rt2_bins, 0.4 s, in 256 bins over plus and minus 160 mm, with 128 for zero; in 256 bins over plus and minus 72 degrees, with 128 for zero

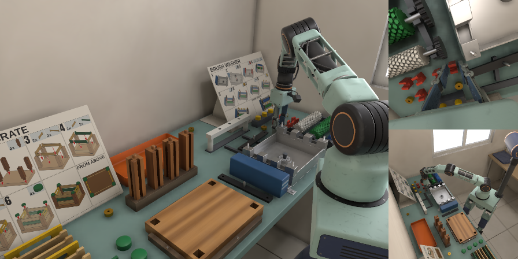R 244 -611 34, 0 0 -100, 47 88 0, 32. Base. Camera 158 677 654, 31 -84 -45, -94 -34 0

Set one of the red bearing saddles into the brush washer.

0 128 128 127 128 128 128 255 128 128 128
